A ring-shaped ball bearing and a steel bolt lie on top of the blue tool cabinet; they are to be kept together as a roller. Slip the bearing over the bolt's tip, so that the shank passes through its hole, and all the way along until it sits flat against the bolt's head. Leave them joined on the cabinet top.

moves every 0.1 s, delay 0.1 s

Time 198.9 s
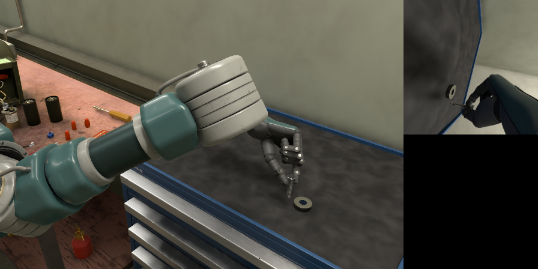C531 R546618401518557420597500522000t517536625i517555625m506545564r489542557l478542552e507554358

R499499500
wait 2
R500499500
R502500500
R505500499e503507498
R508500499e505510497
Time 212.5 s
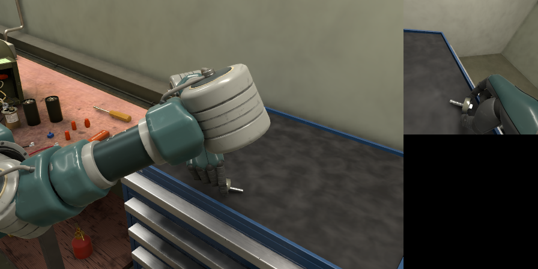C531 R512629409530595502505500400018t515524624i516571625m507545563r490542556l478542551e508558359

hold
Rt501515496i502485496r500501500
Rt500505499i500495499r500501500
Rt500499500i500501500r500499500
Rt500499500i500501500r500499500
Rt500498500i500502500
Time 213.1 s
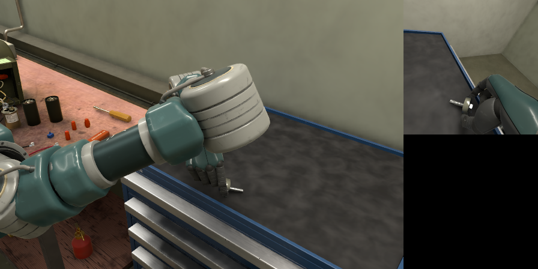C531 R512629409530595502505500400021t515523624i515572625m507545563r490542556l478542551e508558359

Rt500498500i500502500
Rt500494500i500505500m500500502r500500501l500499501
Ri500504500m500499506r500498503l500499504
Ri500501500m500500506r500499506l500499503
Rt500499500m500500506l501499506
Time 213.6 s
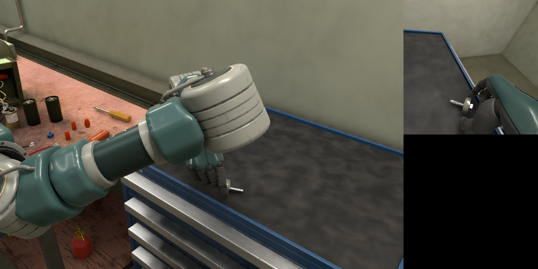C531 R512629409530595502505500400028t515517624i515577625m507544567r490540559l478540554e508558359

Rt500497500i500502500m500500505r500500503l501499504
R498497500m500499504r500500502l501499504
R498495500r500500502
R497491500m500500502r500500502
R496487500r500500502
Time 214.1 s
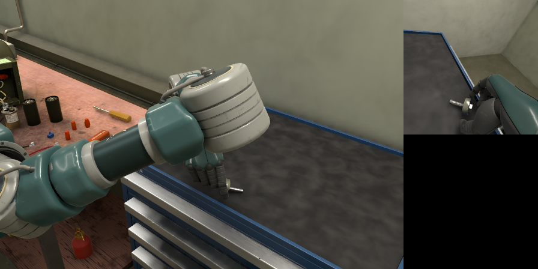C531 R512628409530595502505500400032t515514624i515579625m507543573r490540564l479539559e508557359

R495479500
R494472500t500498500i499503500r500500501
R493466500t500497500e492484494
R492464499i500503500e486476495
R492465499e483473496
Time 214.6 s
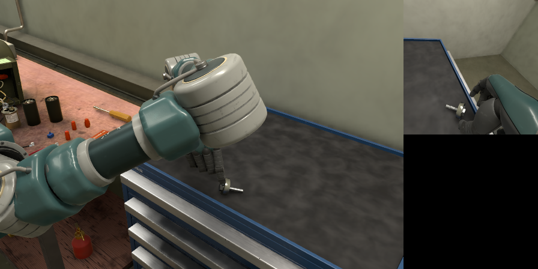C531 R510615409530595502505500400035t515512624i515582625m506544575r490540566l479539559e504550357

R493470500e484476497
R495478500e488482498
R497486500e491488498
R498493500
R498497500
